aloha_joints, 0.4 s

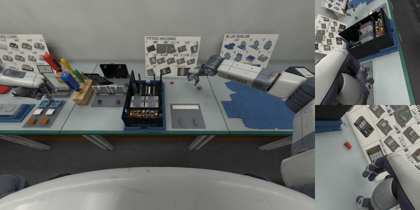R joints 82 46 -95 89 57 -49 25, 667 -235 124, 11 -21 -97, 89 45 0, 40, tips 15 20 124, 24 74 125, 6 74 125, -10 40 67, -22 39 60. L joints 54 98 -49 105 129 -76 -63, 391 429 277, 1 -1 -100, -35 94 -1, 0, tips 21 -44 80, 17 -48 125, 6 -43 74, -10 -40 66, -22 -38 60. Torso joints 678. Base. Head 0 54. Camera 123 0 613, 58 0 -81, 0 -100 0
[0.949, 1.719, -0.848, 1.838, 2.256, -1.331, -1.105, 0.00, 0.021, -0.044, 0.080, 0.017, -0.048, 0.125, 0.006, -0.043, 0.074, -0.010, -0.040, 0.066, -0.022, -0.038, 0.060, 1.438, 0.807, -1.658, 1.555, 0.990, -0.853, 0.444, 0.41, 0.015, 0.020, 0.124, 0.024, 0.074, 0.125, 0.006, 0.074, 0.125, -0.010, 0.040, 0.067, -0.022, 0.039, 0.060, 0.678, 0.000, 0.000, 0.000, 0.001, 0.949]

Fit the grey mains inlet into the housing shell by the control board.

[0.947, 1.719, -0.851, 1.839, 2.256, -1.327, -1.108, 0.00, 0.021, -0.044, 0.080, 0.017, -0.048, 0.125, 0.006, -0.044, 0.075, -0.010, -0.040, 0.066, -0.022, -0.039, 0.061, 1.380, 0.793, -1.669, 1.211, 1.310, -0.632, -0.086, 0.41, 0.015, 0.020, 0.124, 0.024, 0.074, 0.125, 0.006, 0.075, 0.125, -0.010, 0.040, 0.067, -0.021, 0.039, 0.060, 0.679, 0.000, 0.000, 0.000, 0.001, 0.948]
